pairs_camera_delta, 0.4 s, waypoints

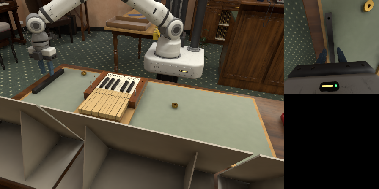R -449 -108 961, -4 84 55, 97 16 -18, 34. Base. Camera 529, 4 -83 -55

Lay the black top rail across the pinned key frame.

position x=-2 y=+28 z=+18
